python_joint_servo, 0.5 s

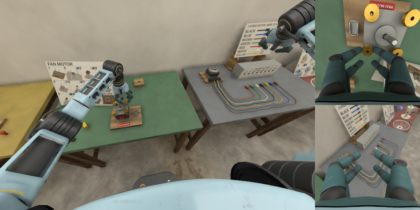R joints 102 82 -80 96 -136 86 -29, 523 -609 1239, 47 -67 -57, -82 -58 0, 28, tips 18 -22 131, 19 22 131, -19 22 131, -19 -23 131. L joints 63 12 -53 59 -129 99 131, 585 112 940, 0 0 -100, -10 100 0, 23, tips 19 20 130, 19 -19 131, -19 -17 130, -19 18 130. Torso joints 752. Base. Camera 128 -15 1444, 60 -10 -79, -17 -99 0
right.servo_j([1.773, 1.433, -1.405, 1.672, -2.382, 1.500, -0.499])
right.gripper.move(0.028)
right.move_thumb(0.018, -0.022, 0.131)
right.move_index(0.019, 0.022, 0.131)
right.move_middle(-0.019, 0.022, 0.131)
right.move_ring(-0.019, -0.023, 0.131)
left.servo_j([1.098, 0.204, -0.930, 1.023, -2.246, 1.726, 2.279])
left.gripper.move(0.023)
left.move_thumb(0.019, 0.020, 0.130)
left.move_index(0.019, -0.019, 0.131)
left.move_middle(-0.019, -0.017, 0.130)
left.move_ring(-0.019, 0.018, 0.130)
torso.move(0.752)
base.move(0.000, 0.000, 0.000)

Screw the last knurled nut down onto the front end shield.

right.servo_j([1.773, 1.434, -1.405, 1.672, -2.382, 1.500, -0.499])
right.move_middle(-0.019, 0.023, 0.131)
right.move_ring(-0.019, -0.022, 0.131)
left.servo_j([1.137, 0.206, -1.014, 1.014, -2.174, 1.699, 1.776])
left.gripper.move(0.003)
left.move_thumb(0.019, -0.003, 0.121)
left.move_index(0.019, 0.014, 0.113)
left.move_middle(-0.019, 0.013, 0.115)
left.move_ring(-0.019, -0.013, 0.115)
